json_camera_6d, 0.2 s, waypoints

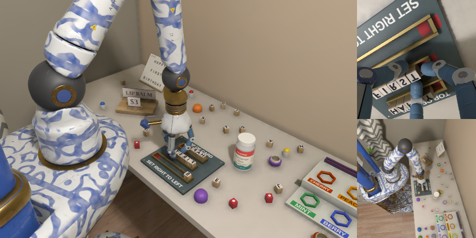R -8 97 917, 0 83 56, 28 -54 79, 23, tips 0 -21 147, 14 8 145, -18 11 147. Base. Camera 1361, 0 -83 -56
{"arm": {"position": [-0.008, 0.097, 0.917], "rotation": [-0.960, -0.161, 0.228, 0.279, -0.540, 0.794], "gripper": 0.023, "thumb": [0.000, -0.021, 0.147], "index": [0.014, 0.008, 0.145], "middle": [-0.018, 0.011, 0.147]}, "base": [0.000, 0.000, 0.000]}

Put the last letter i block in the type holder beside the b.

{"arm": {"position": [-0.008, 0.095, 0.915], "rotation": [-0.960, -0.161, 0.228, 0.279, -0.540, 0.794], "gripper": 0.025, "thumb": [0.000, -0.021, 0.147], "index": [0.017, 0.009, 0.146], "middle": [-0.019, 0.011, 0.147]}, "base": [0.000, 0.000, 0.000]}
